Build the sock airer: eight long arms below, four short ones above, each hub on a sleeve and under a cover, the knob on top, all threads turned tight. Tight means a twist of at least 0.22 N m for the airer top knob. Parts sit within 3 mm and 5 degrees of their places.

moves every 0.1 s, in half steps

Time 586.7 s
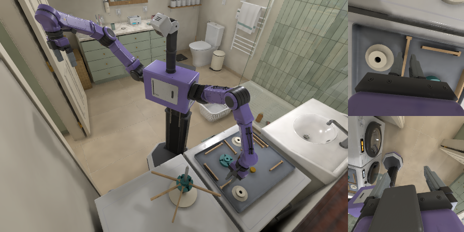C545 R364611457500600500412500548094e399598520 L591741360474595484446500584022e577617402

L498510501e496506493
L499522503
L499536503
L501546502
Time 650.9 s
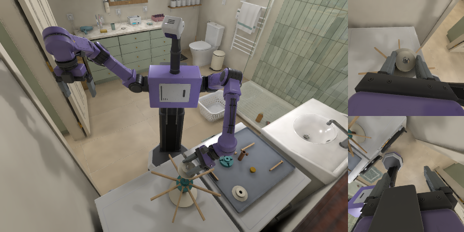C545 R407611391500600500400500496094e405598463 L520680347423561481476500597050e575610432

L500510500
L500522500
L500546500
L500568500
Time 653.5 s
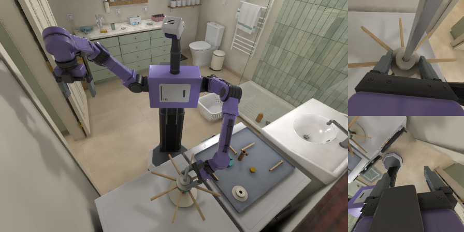C545 R407611391500600500400500496094e405598463 L522712348423561481476500597070e577626422

L559460519499502503488
L569458530498506505500
L585460544498512510500
L603464562497518517500e582484535
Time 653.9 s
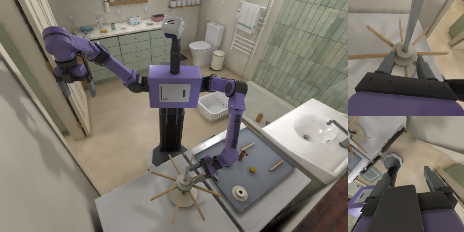C545 R407611391500600500400500496094e405598463 L532706351422559482478500598058e585621426

L622472577497522520500
L635480586497524520500
L641488592498526519500
L643498596501524515500
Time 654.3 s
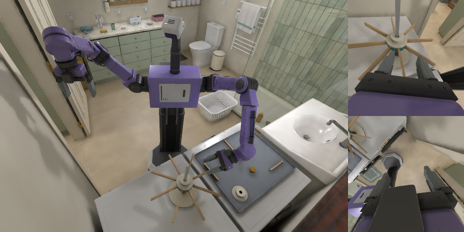C545 R407611391500600500400500496094e405598463 L552702363414551490489501599058e600620433

L645506597501522511500
L645514597501520506500e572518544
L645522597501518502500e563518544
L646528594502516499500e555518542
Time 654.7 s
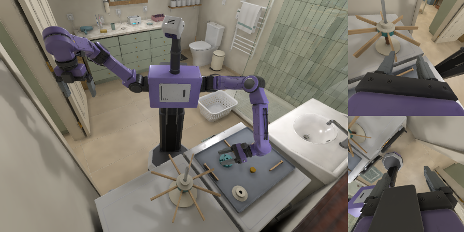C545 R407611391500600500400500496094e405598463 L574704378412547499500500600058e612623440

L645534592500512496500e552520541
L646542590500508491500
L645550588500506487500
L643558584500504482500
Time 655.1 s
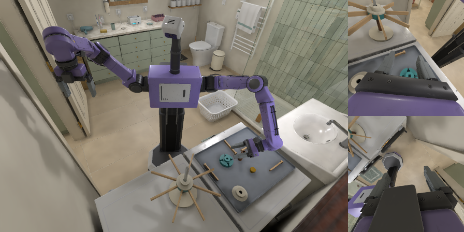C545 R407611391500600500400500496094e405598463 L597710391413550503504501600058e620626447

L634566578501500479500
L617570567501498479500
L589566552500498482500
L560558535502498486500
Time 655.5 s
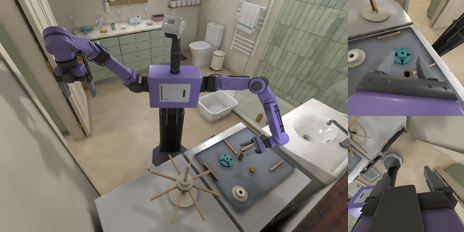C545 R407611391500600500400500496094e405598463 L616720402419558503504500600058e625630450

L535542520
L518526509
L506512504
L503504501499500498500
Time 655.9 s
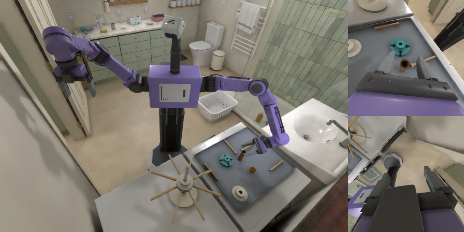C545 R407611391500600500400500496094e405598463 L620725404421561503503499600058e626633450

hold
hold
hold
L498510501
L498520501
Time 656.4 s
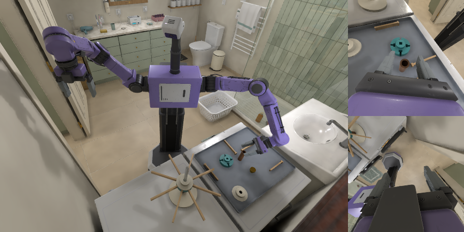C545 R407611391500600500400500496094e405598463 L620726404421561503503500600058e626633450

L498536501
L500548500
L500554500499500498500
L500554500
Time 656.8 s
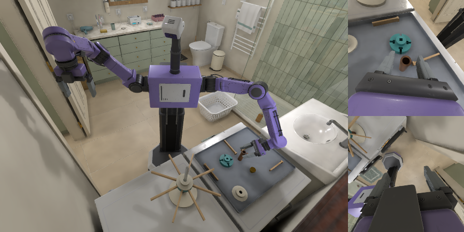C545 R407611391500600500400500496094e405598463 L620733405421562503504500600058e626638448

L500546500
L500538500
L500524500
hold
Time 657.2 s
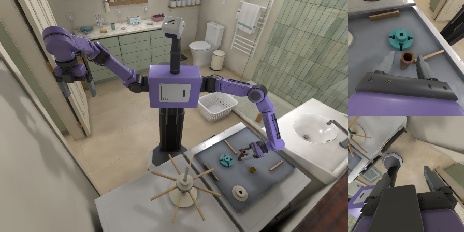C545 R407611391500600500400500496094e405598463 L620739405421562503504500600058e626642446

hold
L500500500500500500461
L500500500
hold
